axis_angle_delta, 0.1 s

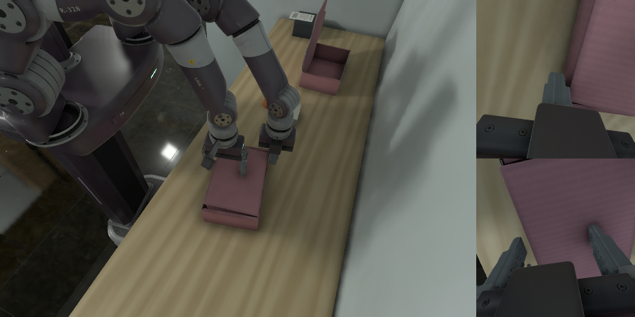R 397 -68 92, 1 0 -100, 100 5 1, 89. L 521 18 65, 1 -1 -100, -100 -6 -1, 0. Base. Camera 540 -480 714, -15 58 -80, 97 26 0

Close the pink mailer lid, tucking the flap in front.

right position: -0.1 0.0 -0.7; rotation: 0.02 1.00 0.00 3.7
left position: 0.0 0.0 0.0; gripper: 0.0
base: 0.0 0.0 0.0
